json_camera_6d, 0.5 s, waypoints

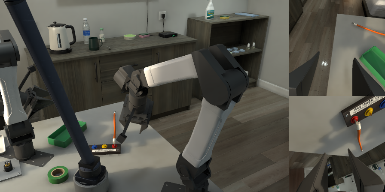R -39 118 935, -6 51 86, -97 -22 6, 48. L -399 6 1127, 73 30 62, 45 46 -76, 75. Camera 584, -1 -91 -42
{"right": {"position": [-0.039, 0.118, 0.935], "rotation": [-0.224, 0.829, -0.512, -0.973, -0.224, 0.062], "gripper": 0.048}, "left": {"position": [-0.399, 0.006, 1.127], "rotation": [0.516, -0.833, -0.200, 0.454, 0.464, -0.760], "gripper": 0.075}}

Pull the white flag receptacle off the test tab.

{"right": {"position": [-0.108, 0.142, 0.929], "rotation": [0.137, 0.907, -0.399, -0.989, 0.101, -0.109], "gripper": 0.048}, "left": {"position": [-0.399, 0.006, 1.127], "rotation": [0.516, -0.833, -0.200, 0.454, 0.464, -0.760], "gripper": 0.075}}
